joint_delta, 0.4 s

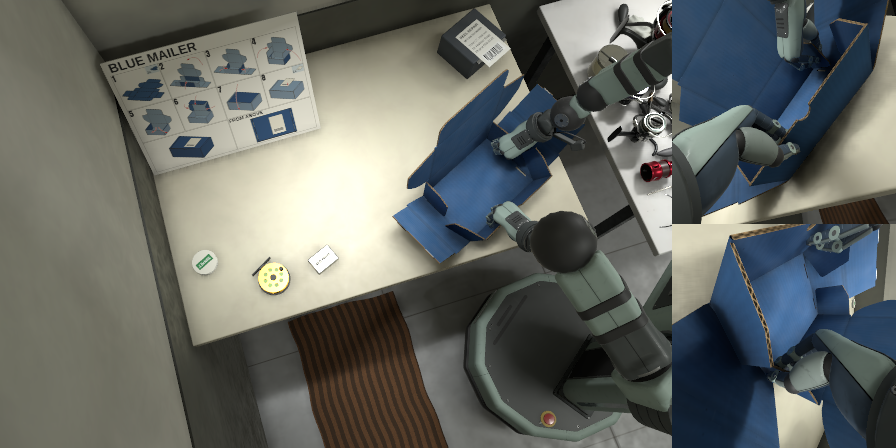R joints 118 15 10 107 -7 10 -95, 501 -177 41, 29 -31 -90, 28 93 -23, 0, tips 13 29 104, 17 39 104, 4 42 104, -10 42 101. L joints 113 -10 39 122 43 50 15, 413 -6 60, 15 -5 -99, -93 33 -16, 0, tips 14 -33 104, 18 -43 105, 5 -42 104, -11 -39 102. Torso joints 756. Base. Camera 478 509 1291, 18 -22 -96, -80 -60 -1

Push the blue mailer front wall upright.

R491498499487505490505501t502526489i498483491m500496498r500498499 L495497523425535387529500t504464477i497524487m499509495r502505497 T499 B500500500
